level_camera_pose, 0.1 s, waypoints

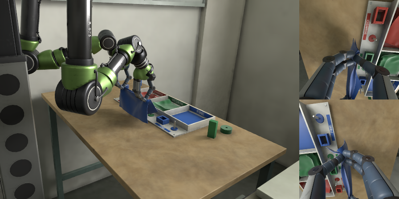R -16 380 1011, -2 100 -2, -81 -3 -58, 0, tips 0 -19 143, 12 -6 143, -12 -5 144. L -128 380 1164, -2 100 -1, 81 2 58, 0, tips 0 18 142, 12 5 143, -12 6 143. Base. Camera 513, 1 35 93, 100 -4 0
R496595503498600498419497442000t500500500i500500500m500500500 L468595541498600499581502558000t500500500i500500500m500500500 B500500500

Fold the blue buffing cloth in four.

R486608496t500520492i500488492m500486492 L458609534498600498581503558000t500482492i500512492m500513493
